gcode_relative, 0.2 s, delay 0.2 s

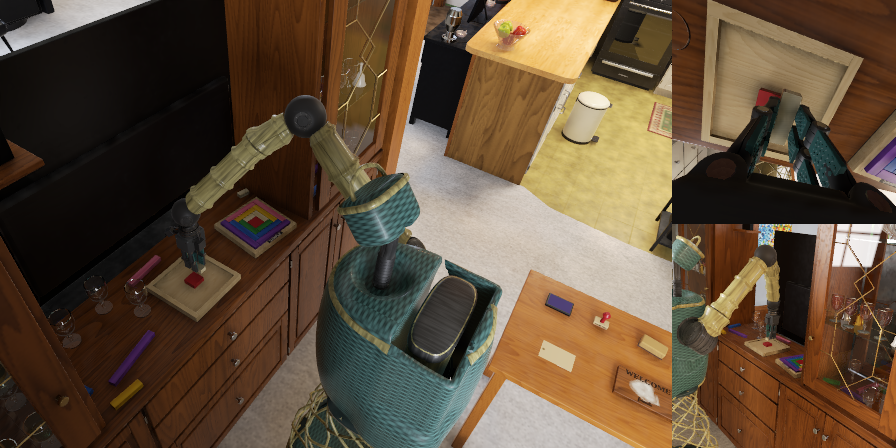R 692 43 996, 0 0 -100, 2 -100 0, 23. Base. Camera -208 801 2307, 32 -64 -70, -85 -52 8

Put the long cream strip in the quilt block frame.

G91 G1 X0.2 Y-1.7 Z-9.7 A0.2 B0.1 C0.0 S16.9
